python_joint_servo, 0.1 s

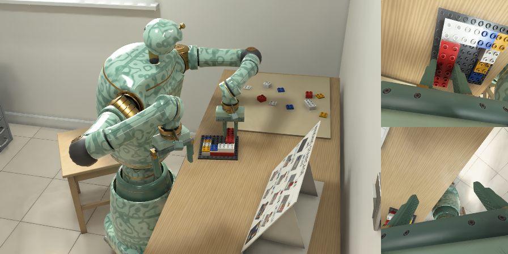R joints 152 79 -108 112 -130 148 -170, 404 -411 234, 0 0 -100, -55 -83 -1, 110. L joints 105 23 -89 116 -125 110 -14, 422 46 62, 0 0 -100, -95 -31 0, 31. Torso joints 206. Base. Camera 971 -1417 1144, -37 74 -56, 91 42 -5
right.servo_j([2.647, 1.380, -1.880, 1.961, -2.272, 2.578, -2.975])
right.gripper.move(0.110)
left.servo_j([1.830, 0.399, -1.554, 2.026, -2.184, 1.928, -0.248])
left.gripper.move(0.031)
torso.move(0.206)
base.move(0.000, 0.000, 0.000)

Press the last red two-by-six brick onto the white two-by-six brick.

left.servo_j([1.819, 0.396, -1.562, 2.021, -2.195, 1.917, -0.245])
left.gripper.move(0.020)
